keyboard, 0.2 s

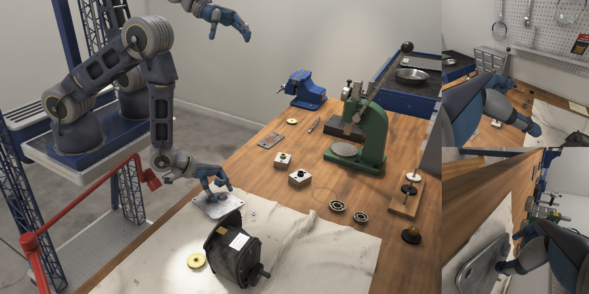R 0 678 809, 55 69 -47, 69 -6 72, 35, tips 12 5 104, 13 68 106, 5 36 62, -8 34 55. L 22 246 946, 20 55 -81, -97 -1 -24, 81, tips 13 10 103, 18 -89 104, 3 -89 105, -11 -90 102. Camera 704, -1 54 84, 100 1 0

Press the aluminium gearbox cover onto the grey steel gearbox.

R> a1 r8 i1 e1 j1 x10 thumb 0 13 0 index 1 -10 -1 middle 0 0 -1 ring 0 0 -1
